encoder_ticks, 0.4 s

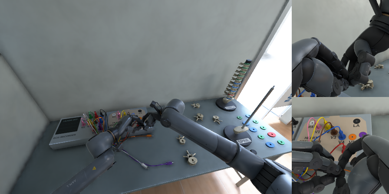R joints 39 37 -47 106 57 -63 74, 552 32 148, -35 61 -71, 92 9 -37, 3, tips 17 32 107, 25 59 109, 6 45 63, -14 43 56. L joints 3 39 -37 116 1 -13 62, 545 46 171, 37 -67 -64, -80 11 -59, 3, tips 17 -38 123, 25 -59 125, 6 -55 123, -13 -41 58. Torso joints 619. Base. Camera 137 3 668, 80 2 -61, 3 -100 0
2489,2472,1512,3251,2700,1336,2885,3,17,32,107,25,59,109,6,45,63,-14,43,56,2077,2490,1632,3368,2054,1900,2753,3,17,-38,123,25,-59,125,6,-55,123,-13,-41,58,619,0,0,2048

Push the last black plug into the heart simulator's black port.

2497,2493,1518,3248,2727,1340,2871,12,17,28,107,26,66,108,6,45,70,-14,42,61,2077,2490,1632,3368,2054,1900,2753,0,20,-59,114,24,-44,119,6,-47,119,-13,-42,56,619,0,0,2048
